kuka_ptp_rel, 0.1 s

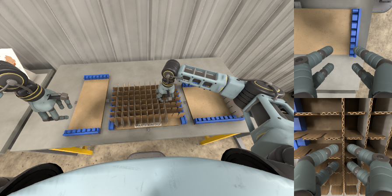R joints 67 39 -80 102 -109 89 152, 452 -132 72, 0 0 -100, -1 100 0, 14, tips 18 -15 130, 19 15 131, -19 15 131, -19 -16 131. L joints 84 95 -82 131 -89 91 -143, 340 356 181, 0 0 -100, -100 -2 0, 34, tips 19 25 131, 19 -25 131, -19 -25 131, -19 25 131. Torso joints 739. Base. Head -4 57. Camera 123 -4 593, 54 -4 -84, -7 -100 0

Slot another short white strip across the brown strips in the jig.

R: PTP_REL {A1 0.80, A2 0.89, A3 0.82, A4 0.87, A5 1.08, A6 1.09, A7 -0.20}
R: GRIP(15.1)
